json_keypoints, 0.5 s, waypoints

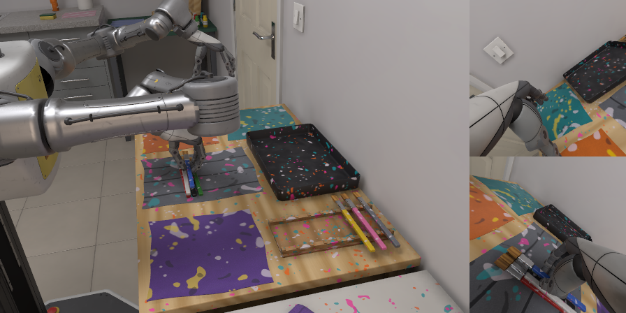R 447 81 839, 0 0 -100, 100 7 0, 8, tips 17 39 134, 25 64 135, 7 63 135, -11 61 132. L 578 347 1007, 0 0 -100, -100 0 0, 104, tips 9 10 133, 25 -112 135, 7 -113 135, -11 -113 131. Base. Camera 375 -924 1427, 18 85 -49, 97 -22 -4
{"right": {"points": [446.7, 81.7, 958.9, 432.7, 80.4, 838.9, 460.7, 82.3, 838.9], "thumb": [16.7, 39.0, 133.7], "index": [24.9, 63.7, 134.8], "middle": [6.7, 62.7, 134.8], "ring": [-11.1, 61.2, 131.5]}, "left": {"points": [578.5, 347.6, 1126.6, 516.4, 347.4, 1006.8, 640.1, 347.4, 1006.5], "thumb": [8.8, 9.9, 133.1], "index": [24.9, -112.5, 134.8], "middle": [6.5, -112.5, 135.3], "ring": [-11.3, -113.2, 131.3]}, "base": [0.0, 0.0, 0.000]}

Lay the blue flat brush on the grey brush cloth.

{"right": {"points": [451.1, 82.7, 956.9, 441.1, 81.7, 836.9, 461.0, 83.0, 836.9], "thumb": [16.6, 49.9, 130.5], "index": [23.7, 58.4, 133.6], "middle": [6.3, 60.7, 134.1], "ring": [-11.0, 60.7, 130.9]}, "left": {"points": [578.3, 346.2, 1126.8, 516.5, 346.9, 1006.7, 640.2, 346.8, 1006.8]}, "base": [-0.2, 0.0, 0.000]}
